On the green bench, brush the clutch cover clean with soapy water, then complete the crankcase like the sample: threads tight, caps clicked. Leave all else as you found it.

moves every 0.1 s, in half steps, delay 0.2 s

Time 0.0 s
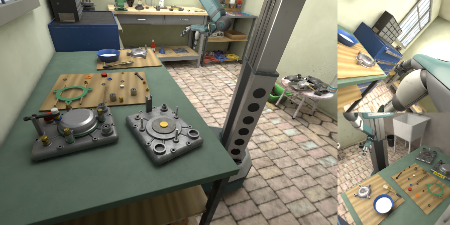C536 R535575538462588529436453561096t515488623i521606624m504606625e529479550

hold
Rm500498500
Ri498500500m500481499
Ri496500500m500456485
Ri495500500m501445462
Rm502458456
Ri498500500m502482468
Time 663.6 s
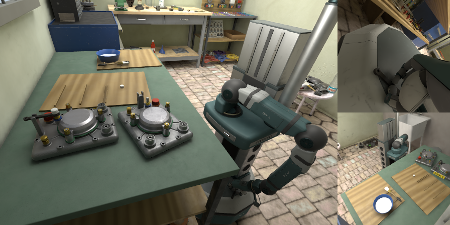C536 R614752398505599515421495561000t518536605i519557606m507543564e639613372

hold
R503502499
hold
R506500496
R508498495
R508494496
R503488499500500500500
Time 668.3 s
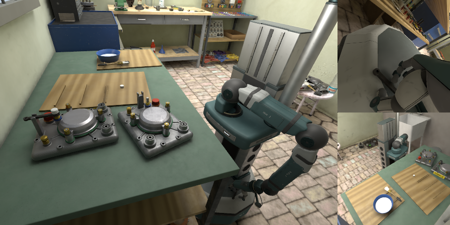C536 R615751397505599515421495561016t536518606i522554603m507544574e639612372

Rt509500497i498490495
Rt510500497i499491494
Rt510501496i500491493
Rt510501496i500491493
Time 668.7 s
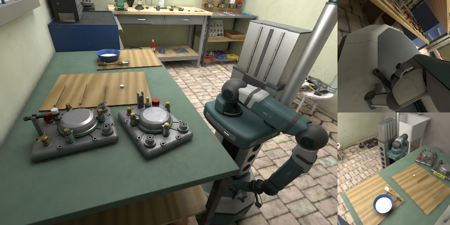C536 R615751397505599515421495561010t547518602i520542597m507544574e639612372

Rt509501495i499493494
Rt509501495
Rt509502495
Rt508502495
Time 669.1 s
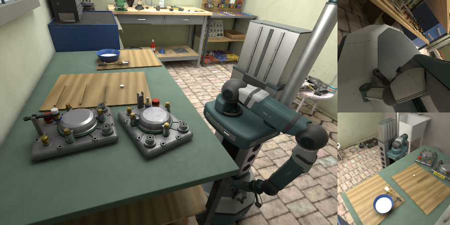C536 R615751397505599515421495561003t559519597i519531589m507544574e639612372

Rt508502495
Rt508502494
Rt508503493
Rt508503493
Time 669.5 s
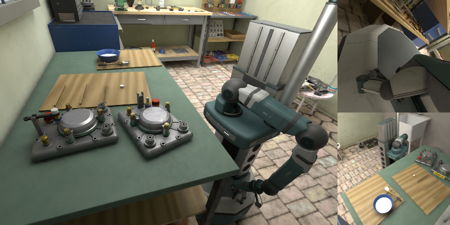C536 R615751397505599515421495561001t570522591i519531588m507544574e639612372

R493504502499500497500t508503492
R488508504498502495500t508504491
R488508504498502495500t508504490
Rt507504490
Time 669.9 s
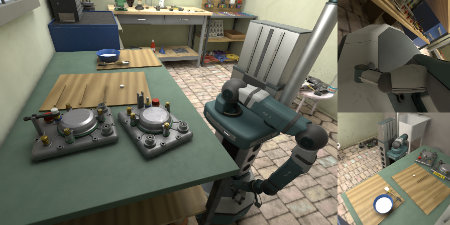C536 R614752397506599514421496561000t580525582i519531588m507544574e639612372

Rt506505490
hold
hold
Rt501500498
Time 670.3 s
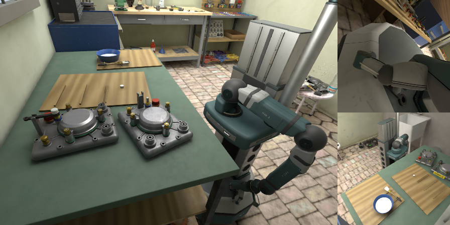C536 R613752397508599513421498562000t589531569i519531588m507544574e638612371

Rt501500499
hold
hold
Rt485493519i501523516
Rt465488533i498542520
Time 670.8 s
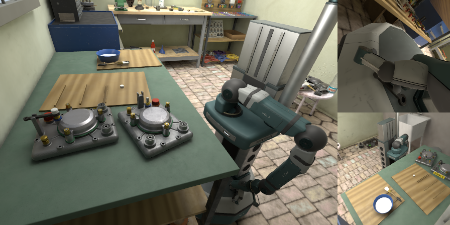C536 R613752397508599513421498562000t591532566i519531588m507544574e638612371

Rt442488536i497537516
Rt443495522i496525506
Ri498509501
R499502502502500501500t477501502i499503500
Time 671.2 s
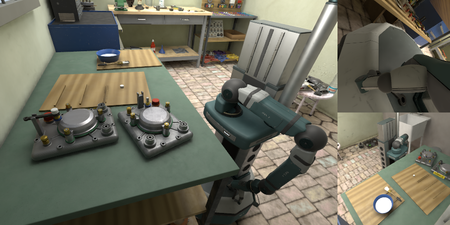C536 R613752397508599513421498562019t558520598i518565607m507544574e638612371

Rt487501500
Rt492501499
hold
Rt501500500
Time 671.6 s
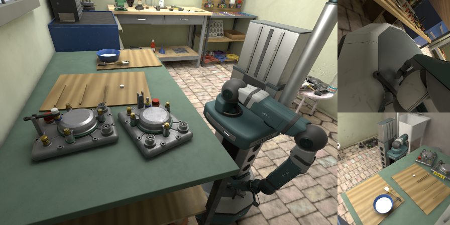C536 R613752397507599513421497562023t517520606i516574608m507544574e638612371

hold
R501500498t503510501i501490500
R503500497t502505499i501495498m500500499
R505500498t501503500i500497500m499500500
R505500498500498500500t501500500i501496500
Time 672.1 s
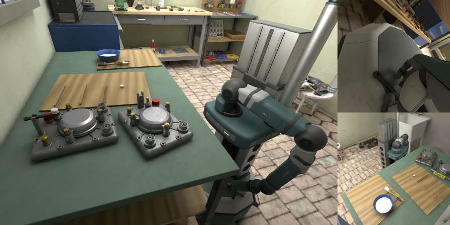C536 R613752397507599514421497562020t516523606i517572608m507544574e638612371

R506500496i500496501m500500501
Rt501502500
R503500497t500504500i500498500
Rt500505498i501495498m500500499
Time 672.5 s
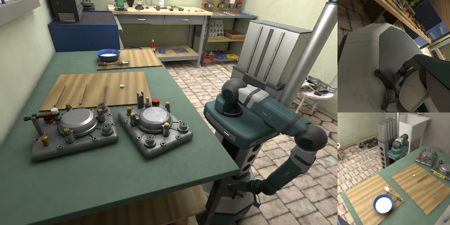C536 R614752397507599514421497561013t517527606i518565607m506544574e638612371

Rt501512495i502488494m500500497
Rt500501500i500498500m499500500
Rt501504499i501496499m500500499
Rt500496503i499507504m500500502
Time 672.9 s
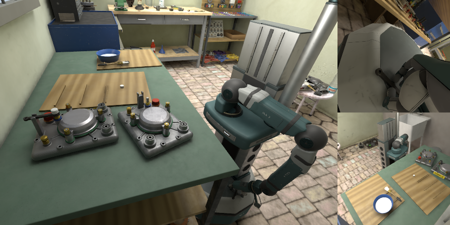C536 R615752396507599514421497561004t518533604i519559605m506544573e638612371

Ri499505502
Rt500497502i500497502
Rt500499500i500495500
R500500500
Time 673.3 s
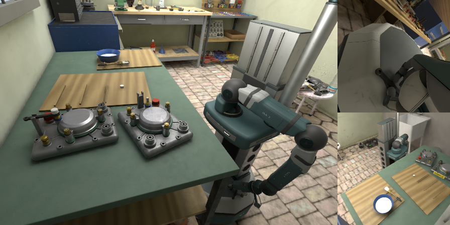C536 R615752396507599514421497561006t518532606i518562608m506544574e638612371

Ri501495500
hold
Ri501495500
Rt500501500i500499500
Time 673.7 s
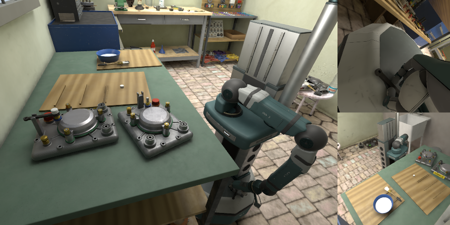C536 R615752396507599514421497561003t518531606i519556608m506543574e638612371

Rt500505498i500498498m500500498
Rt501508497i501495496m500500497
Ri501494496m500500497
Rt500507497i501492496m500500497
Rm500500497
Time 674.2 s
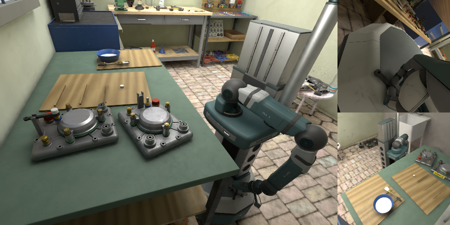C536 R615752396507599514421497561001t518534606i519555608m506544573e638612371

Rm500500497
Rm500500497
hold
Rm500500497
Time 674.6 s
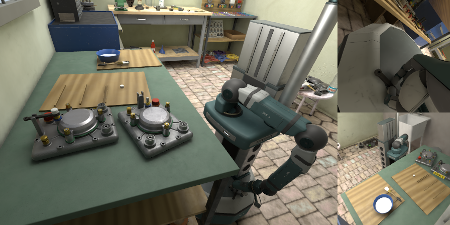C536 R615752396507599514421497561000t518534606i519555608m506544569e638612371

hold
Rm500500497
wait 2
R500498500m500501499
R500496500
R500490500
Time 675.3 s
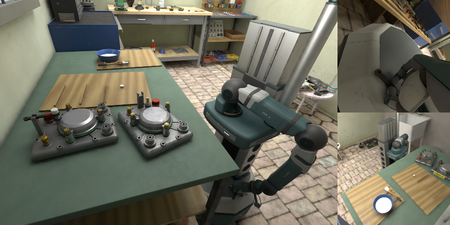C536 R615752396507599514421497561000t518534606i519555608m506544564e638612371

R500484500
R500482500
R500484500
hold
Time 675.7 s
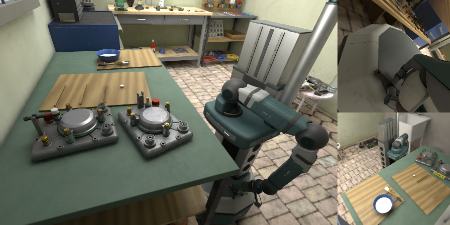C536 R615750396507599514421497561001t518534607i519555608m506545563e639610371

hold
hold
R501492498
R503482492
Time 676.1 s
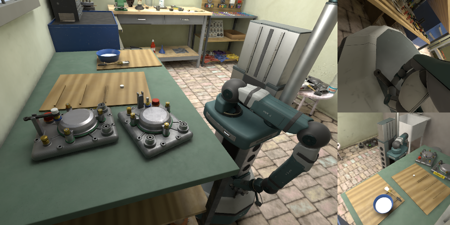C536 R615748396507599514421497561001t518534607i519555608m506545563e639608371

R507468486500502500500
R511454481
R516436472500504500500
R520420467
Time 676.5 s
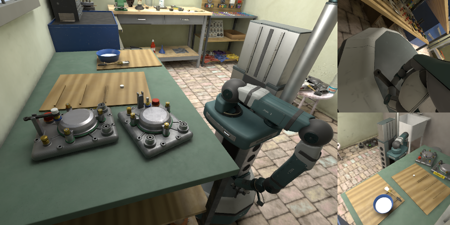C536 R616744394507599514421497562001t518534607i519555608m506545563e638605371

R522408461500504500500
R523402459500504500500i502491494
R521398459500504500500
R521394461500504500500
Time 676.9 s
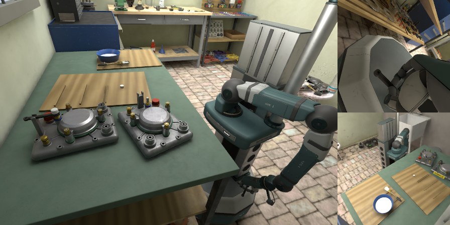C536 R620727387508599513423498564001t518534607i519555608m506545563e636589370

R515390463500504500500
R513388464500506500500
R506382466500506500500
R503380469500506500500
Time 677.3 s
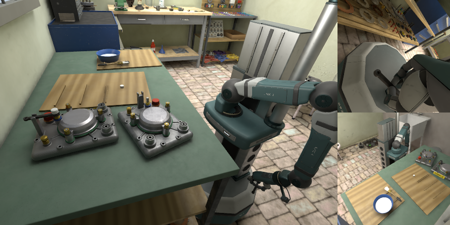C536 R623704379509599513425498566001t518534607i519555608m506545563e631569373

R498378471500508500500
R492378476500508500500
R487374478500510500500
R484372479500510500500
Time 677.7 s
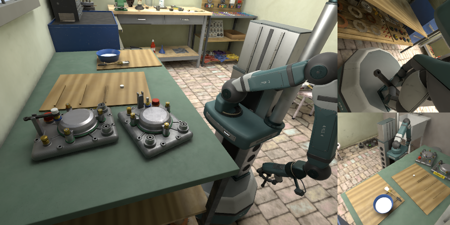C536 R623680373510599511429499570001t518534607i519555608m506545563e621550380

R484372479500510500500
R483370481500510500500
R481372481500510500500
R480370480500510500500
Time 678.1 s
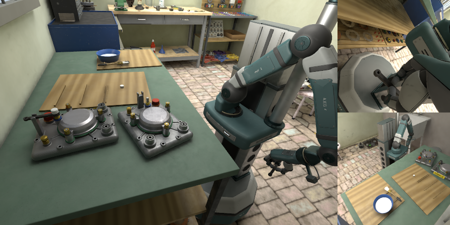C536 R620653369511599510433500575001t518534607i519555608m506545563e609533391

R475374480500512500500
R466376481500516500500
R450382480500520500500
R435390479498526499500
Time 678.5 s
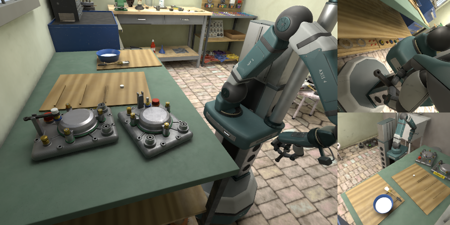C536 R615627365513599508440501580001t518534607i519555608m506545563e598524404

R420402480497532501500
R407412481497536501500
R397424484497540501500
R391432489497542501500
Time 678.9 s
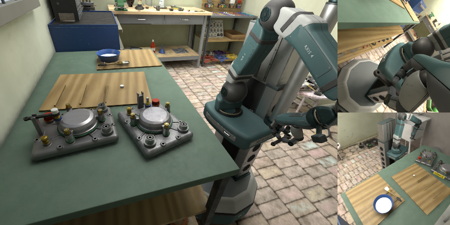C536 R600605361514599504456503590001t518534607i519555608m506545563e589519414

R387442495497544501500
R385448505497546503500
R384458520497548503500
R384466533499548502500
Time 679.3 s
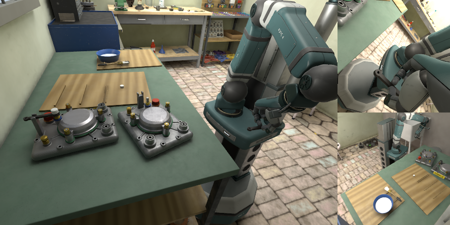C536 R577591359516599497485505599001t518534607i519555608m506545563e582518419

R384476543499548502500
R390484552501550503500
R395488560501550503500
R399490568501550503500
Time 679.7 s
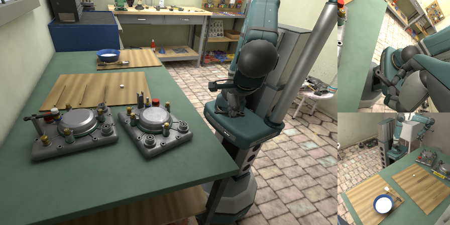C536 R552585367513599491519506598001t518534607i519555608m506545563e578517423

R407494575501550503500
R413500581501550503500
R418504587501550503500
R422506593502550501500
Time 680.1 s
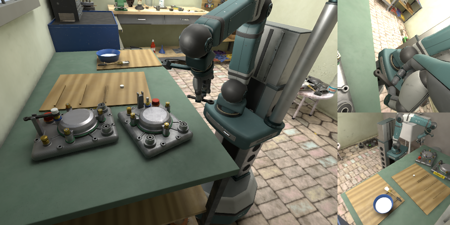C536 R531583382509599487552506585001t518534607i519555608m506545563e575517427

R429510596502548501500
R434516595503548499500
R440522595503546499500
R442526596503544497500
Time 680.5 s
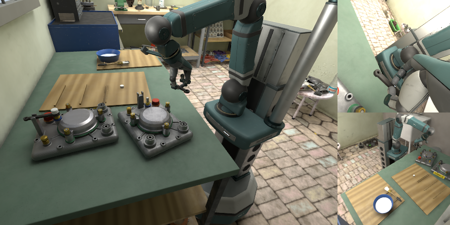C536 R515584403505599485578506563001t518534607i519555608m506545563e572517429

R445530595503542497500
R444534590503538497500
R438540573503532497500
R431542556503524497500
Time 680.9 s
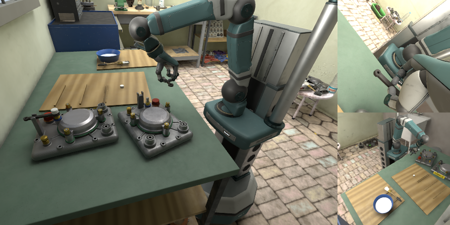C536 R503590424503599485593503536001t518534607i519555608m506545563e564518431

R424544534503514497500
R422544516501508498500
R421544501501502498500
R424544494
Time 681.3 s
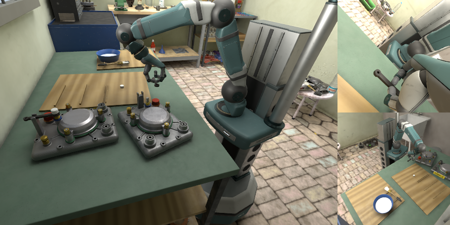C536 R489598435504599485598499522001t518534607i519555608m506545563e549523434

R432538493501500498500
R445532493
R460524494
R475514498
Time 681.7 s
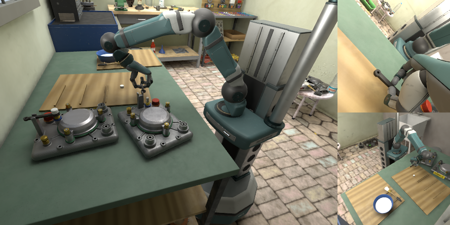C536 R475605434506599486598497522001t518534607i519555608m506545563e533532434

R487506500
hold
hold
hold
